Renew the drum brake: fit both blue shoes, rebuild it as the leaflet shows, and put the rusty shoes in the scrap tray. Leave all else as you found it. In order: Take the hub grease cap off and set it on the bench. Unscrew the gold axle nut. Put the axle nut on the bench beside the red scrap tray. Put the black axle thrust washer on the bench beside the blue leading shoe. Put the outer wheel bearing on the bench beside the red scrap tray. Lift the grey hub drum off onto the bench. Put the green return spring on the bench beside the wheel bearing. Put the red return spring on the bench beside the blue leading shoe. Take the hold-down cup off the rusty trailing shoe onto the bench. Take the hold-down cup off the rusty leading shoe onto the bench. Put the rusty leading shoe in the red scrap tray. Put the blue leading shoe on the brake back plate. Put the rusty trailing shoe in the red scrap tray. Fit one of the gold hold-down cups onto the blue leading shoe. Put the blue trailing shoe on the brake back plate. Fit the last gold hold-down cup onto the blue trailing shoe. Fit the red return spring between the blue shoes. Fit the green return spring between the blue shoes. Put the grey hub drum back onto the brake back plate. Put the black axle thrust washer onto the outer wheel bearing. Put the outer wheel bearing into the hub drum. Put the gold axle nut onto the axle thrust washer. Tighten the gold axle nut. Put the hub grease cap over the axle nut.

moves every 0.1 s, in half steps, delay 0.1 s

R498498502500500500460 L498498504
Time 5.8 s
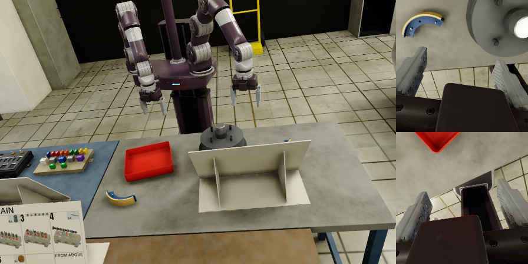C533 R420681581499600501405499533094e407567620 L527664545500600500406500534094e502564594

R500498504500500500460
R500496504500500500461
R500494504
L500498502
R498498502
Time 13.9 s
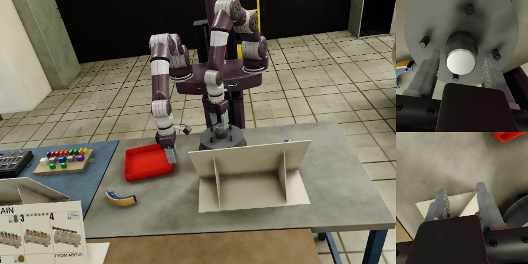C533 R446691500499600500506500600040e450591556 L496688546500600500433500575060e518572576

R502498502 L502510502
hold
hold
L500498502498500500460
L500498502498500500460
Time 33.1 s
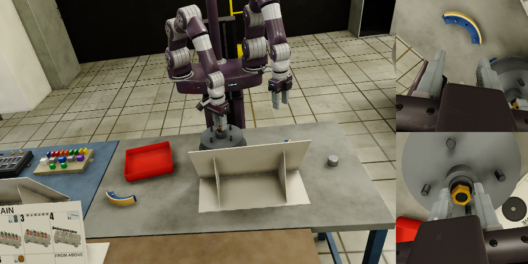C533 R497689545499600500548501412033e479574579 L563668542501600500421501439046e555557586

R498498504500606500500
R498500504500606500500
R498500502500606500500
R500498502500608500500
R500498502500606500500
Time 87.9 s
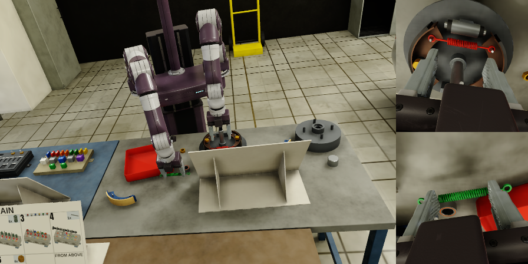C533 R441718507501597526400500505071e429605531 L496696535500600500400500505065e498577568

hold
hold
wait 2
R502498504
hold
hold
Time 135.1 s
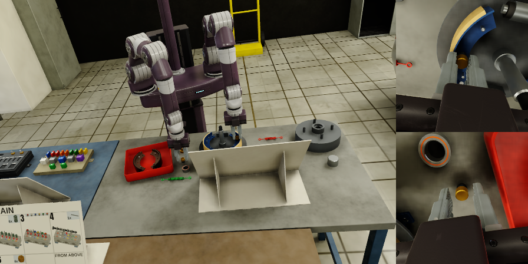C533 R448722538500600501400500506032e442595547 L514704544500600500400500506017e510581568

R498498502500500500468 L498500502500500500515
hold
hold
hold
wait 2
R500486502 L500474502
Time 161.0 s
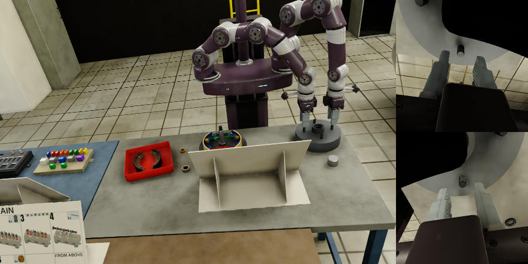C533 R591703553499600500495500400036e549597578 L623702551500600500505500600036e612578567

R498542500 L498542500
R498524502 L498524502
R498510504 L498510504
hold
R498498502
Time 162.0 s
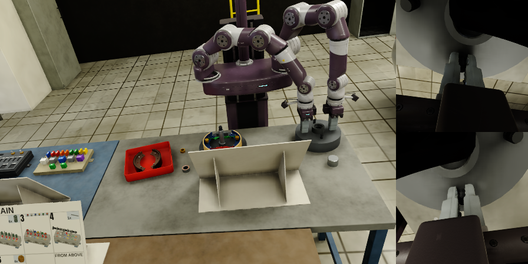C533 R592712552500600500496500400011e551604576 L623712550500600500506500600011e615586562

hold
R498486502 L498488502
R496474502 L498476502
R492458501 L492458501
R480446502 L480446502498500498500
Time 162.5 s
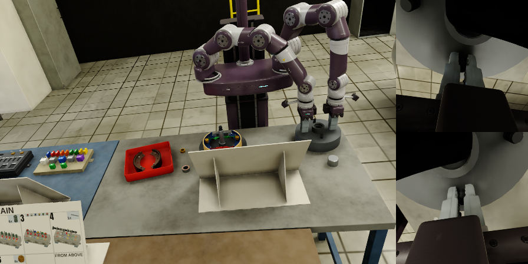C533 R591710552499600500496500400011e550601577 L623709550499600501506499600011e614583564

R454442501 L454442501
R430442499 L430434501
R412442497 L414434497
R404438496 L404440496
R400440495 L400446497
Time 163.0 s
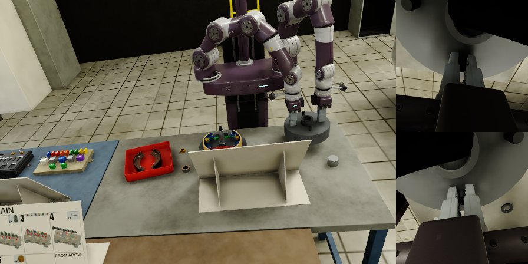C533 R572697551500600500496500400011e537584577 L604695549500600500506500600011e597571569

R402442496500498502500 L402448498
R400446493500496502500 L401448500500496500500
R400446491500494502500 L401448502498492500500
R401446489500488502500 L401448504498488500500
R403446486500482502500 L403448508500482500500
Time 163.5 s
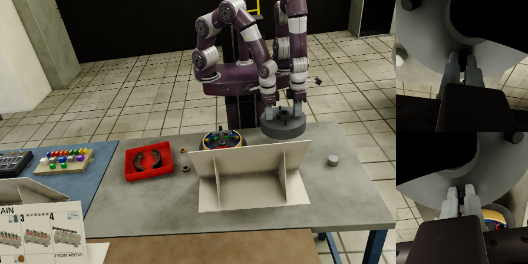C533 R548686549500600500500500400011e523572578 L580685549500600500501500600011e582564575

R409450484500478500500 L409450508500478500500
R415454483498476500500 L415454509498476500500
R422456482498476502500 L419456509498476502500
R423456482498474502500 L420458512500474502500
R425460484498474502500 L420460512500474500500
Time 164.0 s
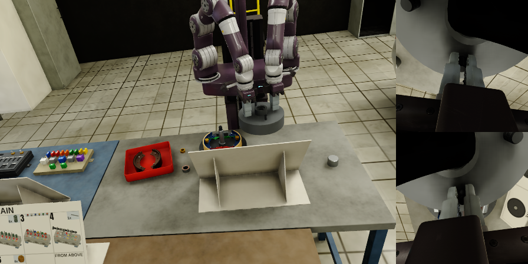C533 R523675544500600501525501403011e504562582 L554674551500600500477500597011e571558586

R427462484498476502500 L420462512500476500500
R427466484498476502500 L418466511500476502500
R427470484498474502500 L418470511500474502500
R429474484498474502500 L418474511500474502500
R431478485498476502500 L418478511500474500500
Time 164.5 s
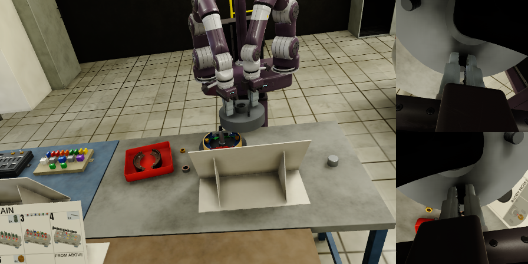C533 R506669540500600500546500411011e496559585 L534668553501600500456500590011e565558587

R431482485498476502500 L418482511500474500500
R433486487500476502500 L418486511500476502500
R439494487500478502500 L425494510500478502500
R449502489498480502500 L437502507500480502500
R468508495498488502500 L461506506500488502500
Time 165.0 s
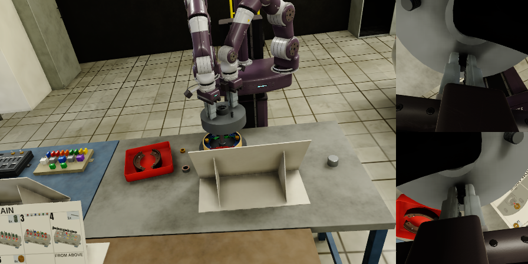C533 R488669536500600501565500424011e489559583 L512668555501600500437500578011e553562585

R488508499 L485508506500494502500
R502500502498498502500
L506490505
R504488502 L504486504500500500500
hold
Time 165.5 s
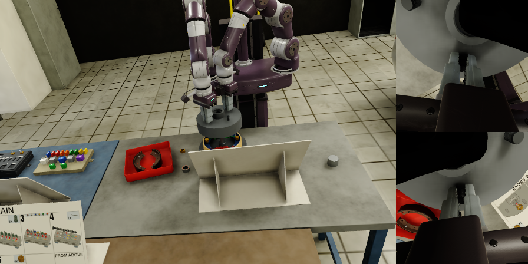C533 R485672535500600500568501427011e487561580 L508671556500600500434500575011e549565584

L502488502
R502496500 L504496502
R506502501 L506502505
R506508501 L506508505
R504510500 L506510505
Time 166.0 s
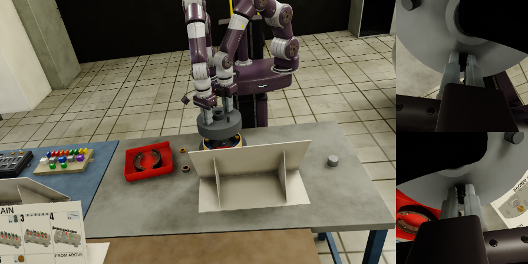C533 R485674535500600500568500427011e487562579 L508674556500600500433500575011e548565583

R502512502 L504512504
R502512502 L504512504
R502512502 L504512504
R504512500 L504510502
R504514500 L504512502
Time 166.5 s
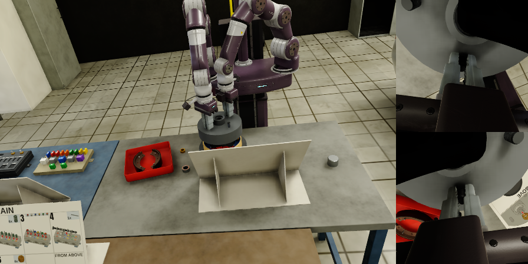C533 R485681535500600500568500427011e487565575 L508680556500600500434500575011e545569581

R504516502 L504516504
R500526500 L502528504
R500536500 L502538502
R500536498 L502538500
R500534500 L502536502
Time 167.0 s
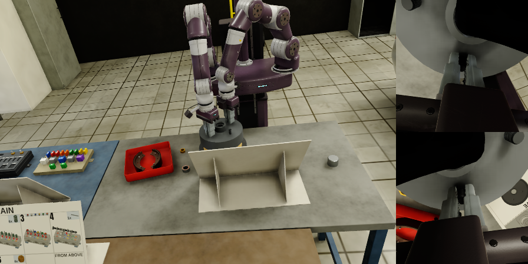C533 R485691535500600500568500427011e487571568 L508690556500600500434500575011e541574578

R500524500 L502526502
R500514500 L502516502
R500506498 L502508502
R500502498 L502504502
R500498498 L502500502
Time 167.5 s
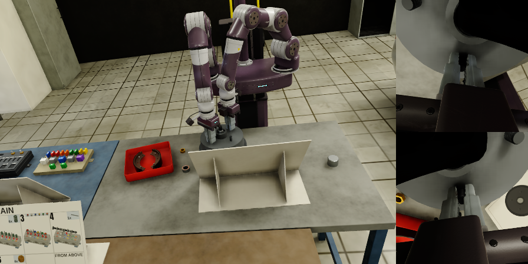C533 R485699535500600500568500427011e487577562 L508698556500600500434500575011e537580575

hold
hold
R498496498 L502494502
R498500498500502500525 L502502502500500500525
hold
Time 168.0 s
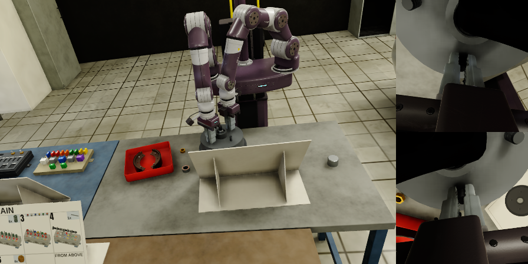C533 R485699535500600500568500427014e486577562 L508698556500600500434500575011e537580575

hold
R503498506 L500496502
R503494506 L502494502
R504480504 L502482502
R502464502 L504468500
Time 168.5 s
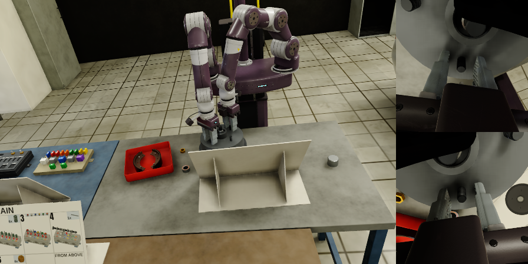C533 R485697535500600500568500426036e486576563 L508697556500600500434500575036e537579576

R492450499 L513454493
R478448496 L526450483
R455482485 L548468465
R432522475500500500515 L568492447500498498510
R421548469 L577514438
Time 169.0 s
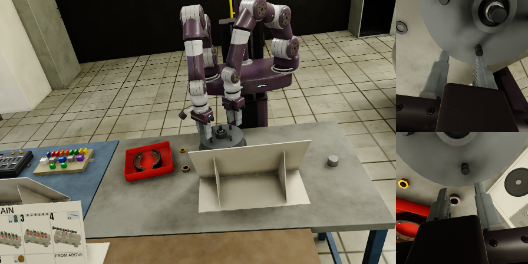C533 R475692532500600500568500426045e481573565 L518689549500600500433500574046e546573574

R417558469 L575530438
R418560473 L570546445
R422556476 L567558453
R438544481 L563564456498498500500
R457532487 L559564458
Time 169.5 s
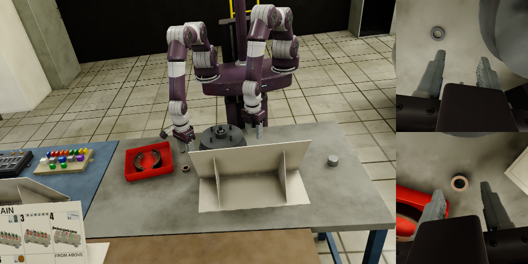C533 R455707524501600500568500426051e467588555 L536702533500600501432499574046e553582559

R479516494 L548554467
L535538478
L517518490
R502498504500498502500
hold
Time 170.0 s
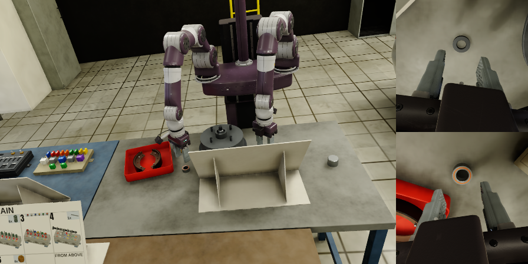C533 R452709523500600500568500426051e465590554 L543711528500600501432499574046e556589552

hold
hold
hold
R504496500 L504498502
R506496501 L506498503
hold
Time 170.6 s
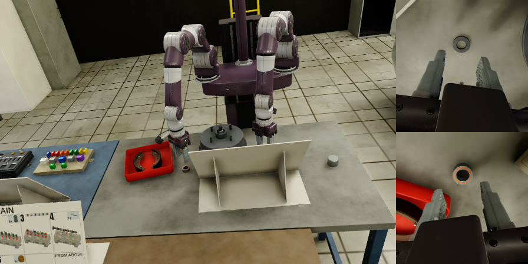C533 R452709523499600500568500427051e465590554 L543711528500600500432500574046e556589552

hold
hold
R504514502 L502516502
R504532502 L502534502
R504552500 L502552500
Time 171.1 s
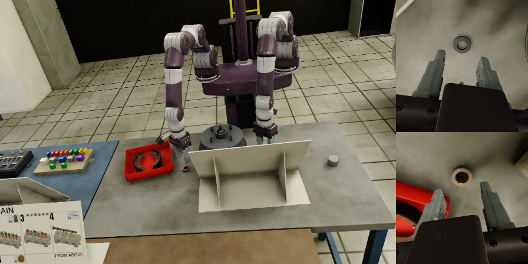C533 R453712523499600500568501427051e465593553 L543714528500600500432500574046e555592551

R502562500 L502562500
R502550502 L502552502
R502528502 L502530504
R504512504 L502512504
hold
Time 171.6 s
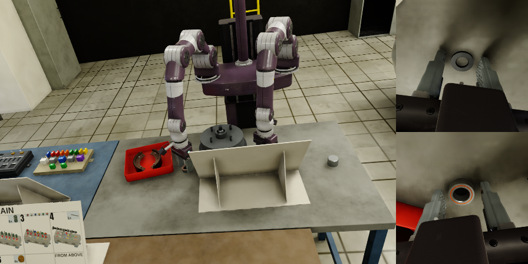C533 R453724523500600500568501427051e464602549 L543726528500600500432500574046e553602547

hold
R500496500500500500460 L502498500500500500460
R500498500500500500460 L500498500500500500460
R502498502500500500460 L500498500500500500460
R502498502500500500490 L502498502500500500490
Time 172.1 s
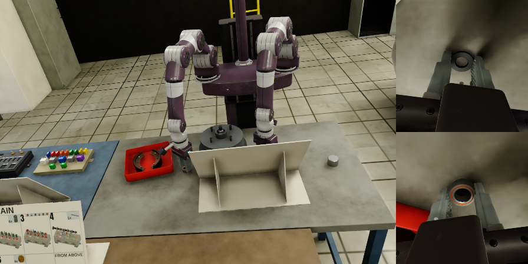C533 R453723523500600500568500427034e464602549 L543726528500600500432500574030e553602547

R502498502500500500490 L502498502500500500490
R502498502498500500490 L502498502498500500490
hold
L502498502500500500500
hold
hold
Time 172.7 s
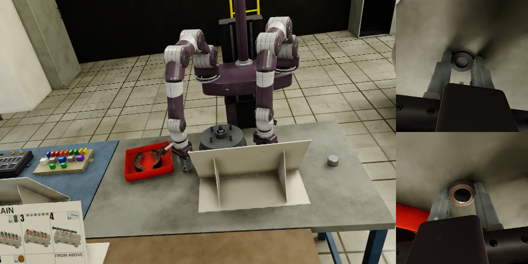C533 R453723523500600499568500427034e463602549 L543726528501600500432500574030e553602547

hold
R504480502 L502482502
R508460505 L506462501
R523436512 L519440496
R540420520 L531424491
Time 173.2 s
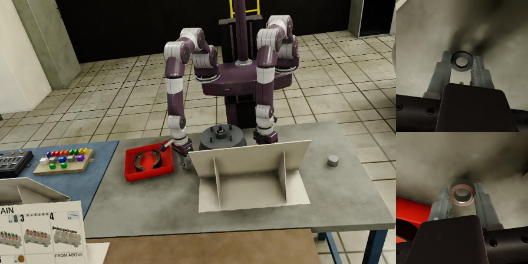C533 R454718524500600499568500427034e464598551 L544720528501600500432500574030e554598548

R550414525502502500500 L541416488
R555414528 L544416485
R557418530 L544418485
R559422530 L542422484
R565428535 L535438490
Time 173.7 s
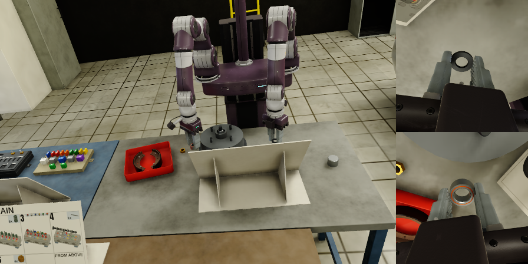C533 R468696530499600499568500426034e475578561 L555698524500600500432500574030e564581554

R570434538 L525458495
R576442540 L512478497
R582452541
R582470543 L500498500
R576486540
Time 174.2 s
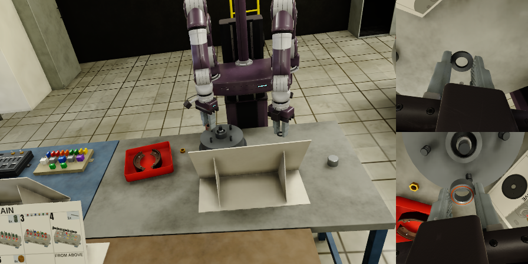C533 R487681540498600499568501426034e487565576 L559691522501600500432500574030e569575558

R553508528
R527524515
R508520505
R502506502
hold
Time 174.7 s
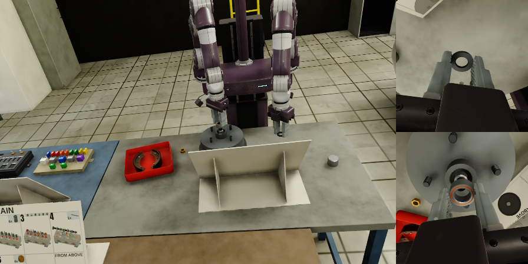C533 R497684545499600500568501426034e493565578 L559691522501600500432500574030e569575558

hold
hold
hold
hold
R498498502
hold
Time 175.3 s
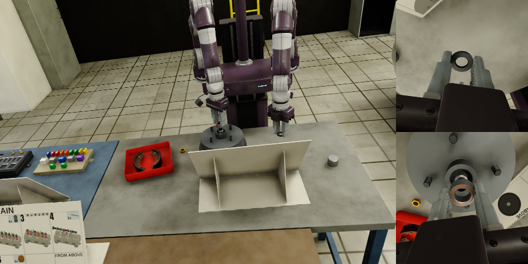C533 R497684545499600500568501426034e493565578 L559691522501600500432500574030e569575558

R500498502
hold
hold
R502508504
R503516506
R504522504
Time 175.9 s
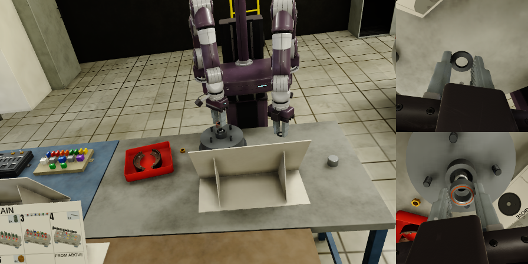C533 R496684545499600500568501426034e493565577 L559691522501600500432500574030e569575558

R502524504
R500524502
R500524502
R500520502
R500514502
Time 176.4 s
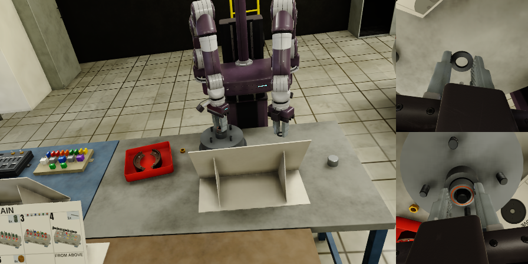C533 R497692546499600500568501426034e494570571 L559691522501600500432500574030e569575558

hold
hold
hold
R500498502
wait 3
R502500502500500500517
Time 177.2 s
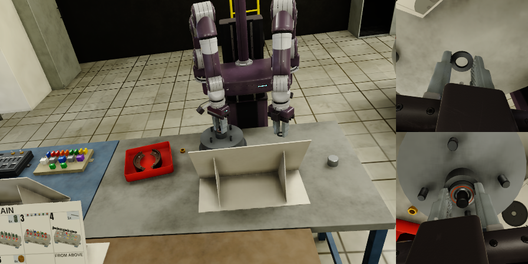C533 R497693546499600500568501426034e494570571 L559691522501600500432500574030e569575558

R502498502 L498498504
R502478502 L481496508
R496454502 L460492516
R474446503 L433486529
R445454504500502500489 L410482537
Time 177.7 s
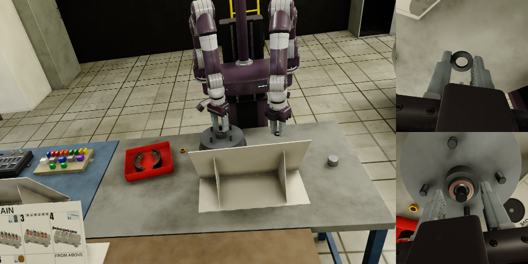C533 R497688546499600500568501426051e493567574 L555690523501600500432501574030e566574559

R417484503500504500500 L399480538
R399516501500506500500 L397482537
R395538507502506500500 L399482538
R398550515502506502500 L399482538
R406558528500506504500 L401482540
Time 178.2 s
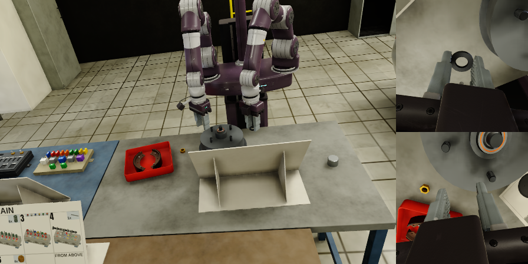C533 R475687546501600500565500424040e481567575 L529685533502600499432502574030e553573567

R415562541498506504500 L401484540
R419568546 L399486540
R425570544500504502500 L405494538
R440558534 L431508527
R459540526500504504500 L462520516
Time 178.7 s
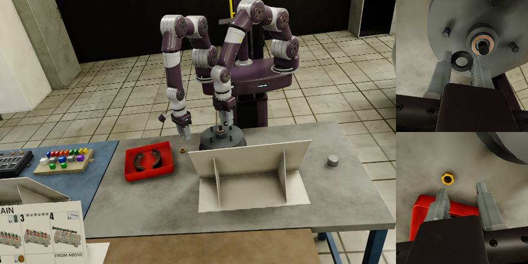C533 R453705555501600500562499421040e461579570 L502682543502600499432501574030e540575574

R480520516 L487514507
hold
L504498502
R502500502
hold
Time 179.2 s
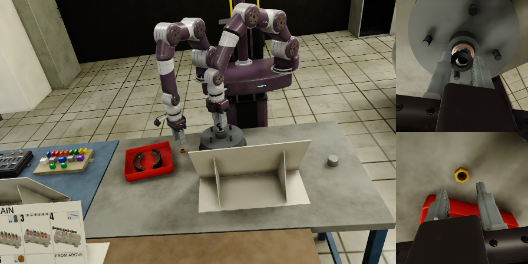C533 R447710558500600500560500420040e456584570 L497685545501600500432500574030e536578574

hold
L502500502
L503502506
L503504508
L504506504
